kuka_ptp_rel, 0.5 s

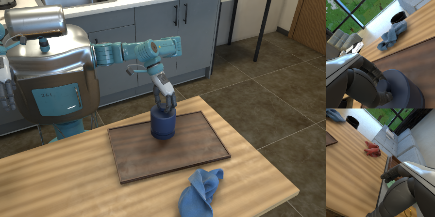R joints 151 36 -80 118 99 -100 83, 459 -111 249, 0 0 -100, 100 0 0, 96, tips 15 -12 123, 21 106 124, 4 106 125. L joints 131 77 -84 120 72 -97 67, 528 397 136, 0 -1 -100, -87 -48 1, 22, tips 15 -27 124, 20 -64 126, 4 -62 125. Torso joints 99. Base. Camera 1355 117 823, -74 25 -62, 31 95 1

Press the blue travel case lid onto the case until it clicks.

R: PTP_REL {A1 -0.10, A2 -0.22, A3 -0.12, A4 -0.25, A5 -0.14, A6 0.05, A7 -0.08}
L: PTP_REL {A1 -3.33, A2 1.89, A3 -1.34, A4 2.50, A5 -2.58, A6 3.27, A7 1.73}
L: GRIP(6.9)
